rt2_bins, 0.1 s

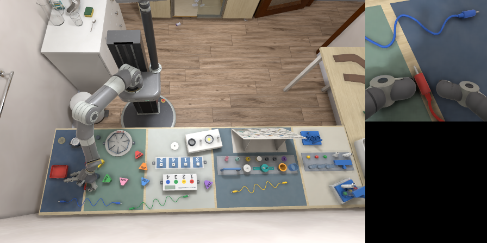R 709 -378 798, 54 -46 -71, -50 -85 17, 24, tips 0 -25 158, 30 125 157, 0 22 160, -30 125 157. Base. Camera 767 264 2279, -33 5 -94, 6 100 3

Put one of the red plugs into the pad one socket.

0 128 128 125 128 128 128 216 128 128 128 128 128 128 128 128 128 128 128 128 128 128 128
